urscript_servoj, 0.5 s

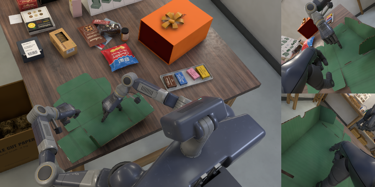R joints 18 49 -55 56 74 -77 -74, 530 -44 12, 1 2 -100, -6 100 2, 70, tips 15 -11 122, 15 103 124, 6 43 75, -10 40 66, -21 39 60. L joints 36 69 -83 49 118 -72 -84, 576 156 86, 1 -18 -98, -8 98 -18, 10, tips 16 -29 106, 18 -64 107, 6 -43 72, -10 -40 64, -21 -39 58. Torso joints 690. Base. Camera -179 476 1496, 41 -41 -82, -60 -80 10
servoj([0.3171, 0.8537, -0.9520, 0.9722, 1.2899, -1.3401, -1.2919]) # right
rq_move(69) # right
set_thumb([0.015, -0.011, 0.122]) # right
set_index([0.015, 0.103, 0.124]) # right
set_middle([0.006, 0.043, 0.075]) # right
set_ring([-0.010, 0.040, 0.066]) # right
set_little([-0.021, 0.039, 0.060]) # right
servoj([0.6312, 1.2127, -1.4406, 0.8543, 2.0512, -1.2578, -1.4609]) # left
rq_move(230) # left
set_thumb([0.016, -0.029, 0.106]) # left
set_index([0.018, -0.064, 0.107]) # left
set_middle([0.006, -0.043, 0.072]) # left
set_ring([-0.010, -0.040, 0.064]) # left
set_little([-0.021, -0.039, 0.058]) # left
set_torso([0.690])
set_base([0.000, 0.000, 0.0000])

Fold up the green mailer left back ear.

servoj([0.2997, 0.8472, -0.9705, 0.9432, 1.2613, -1.3197, -1.2865]) # right
rq_move(109) # right
set_thumb([0.015, -0.007, 0.122]) # right
set_index([0.015, 0.092, 0.127]) # right
set_middle([0.006, 0.043, 0.074]) # right
set_ring([-0.011, 0.040, 0.066]) # right
servoj([0.5035, 1.1676, -1.4204, 0.5798, 2.0504, -1.2758, -1.6321]) # left
rq_move(176) # left
set_thumb([0.016, -0.016, 0.106]) # left
set_index([0.016, -0.078, 0.108]) # left
set_middle([0.006, -0.044, 0.074]) # left
set_ring([-0.010, -0.040, 0.066]) # left
set_little([-0.021, -0.039, 0.060]) # left
set_base([0.000, 0.000, 0.0001])
